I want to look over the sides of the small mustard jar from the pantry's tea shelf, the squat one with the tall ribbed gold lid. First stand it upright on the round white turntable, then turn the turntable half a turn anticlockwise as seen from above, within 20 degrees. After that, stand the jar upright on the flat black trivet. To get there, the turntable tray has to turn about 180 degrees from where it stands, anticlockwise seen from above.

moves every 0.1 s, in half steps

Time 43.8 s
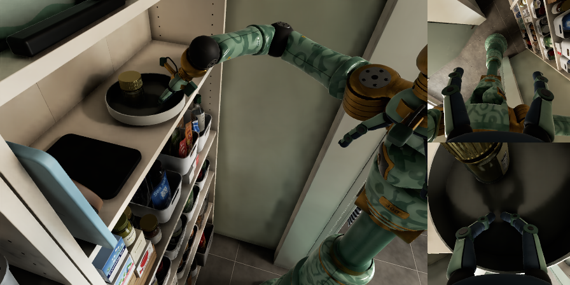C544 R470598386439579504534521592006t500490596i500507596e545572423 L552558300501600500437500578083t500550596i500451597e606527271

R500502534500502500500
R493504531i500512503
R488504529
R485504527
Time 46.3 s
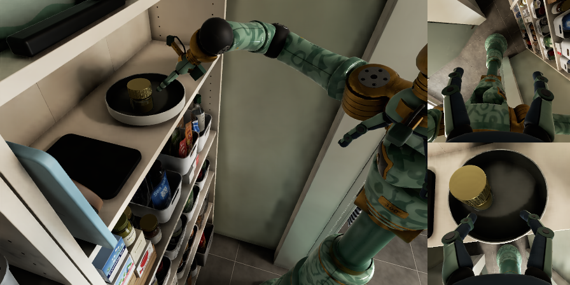C544 R475585384435573522536504593061t500463597i500535598e541573421 L552558300501600500437500578083t500550596i500451597e607527271

R473512447514500510500
R461518476508500506500
R459520504
R464520517
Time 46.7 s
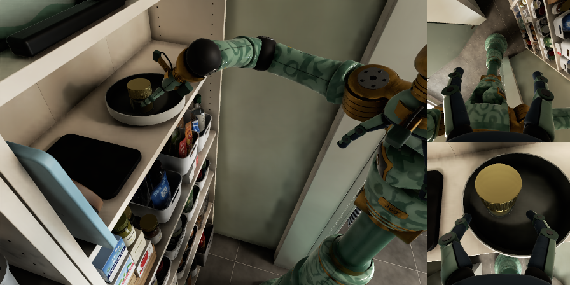C544 R466588378432568527537500593069t500460596i500540597e534578414 L551558300501600500437500578083t500550596i500451597e607527271

R467518516
R474514512
R483508507
R494502502
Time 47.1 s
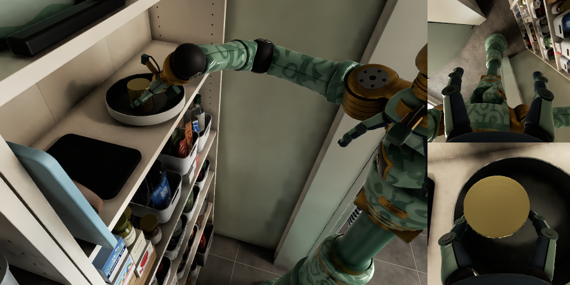C544 R460592381432568527536500593069t500460596i500540597e533579412 L552558300501600500437500578083t500550596i500451597e607527271

hold
hold
hold
hold
Rt500506500i500495500
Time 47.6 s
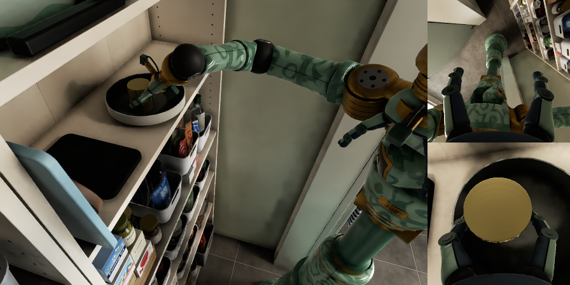C544 R459592381432568527536500593069t500460596i500540597e533579412 L552558300501600500437500578083t500550596i500451597e607527271

Rt500513500i500489500
Ri500489500
Ri500489500
Rt500504500i500489500
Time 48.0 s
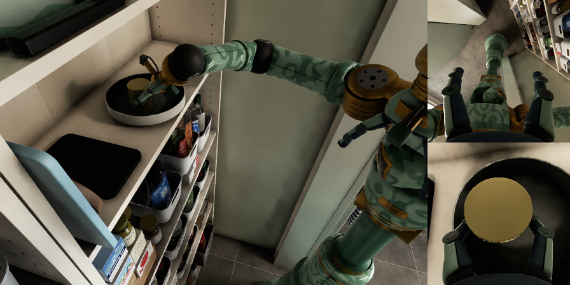C544 R459592381432568527536500593046t500472596i500529597e533579412 L552558300501600500437500578083t500550596i500451597e607527271

Rt500503500i500488500
Rt500500501i500489498
Rt500519496i500468487
Rt500535486i500455469
